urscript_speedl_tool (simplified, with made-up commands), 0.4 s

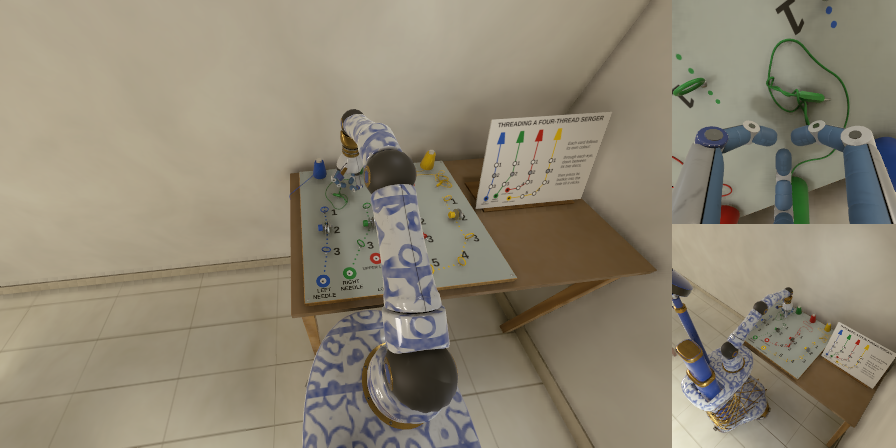R 48 621 676, -1 100 0, -59 -1 81, 18, tips 0 -17 133, 15 8 132, -15 8 133. Base. Head -7 51. Camera 1430, 0 78 62, 100 0 0

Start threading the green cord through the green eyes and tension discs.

speedl(in_tool([0.046, 0.009, 0.019, 0.00, 0.00, 0.00]), a=5)
rq_move(222)
set_thumb([0.000, 0.000, 0.000])
set_index([0.000, 0.000, 0.000])
set_middle([0.000, 0.000, 0.000])
set_base([0.000, 0.000, 0.000])
set_head([0.00, 0.00])
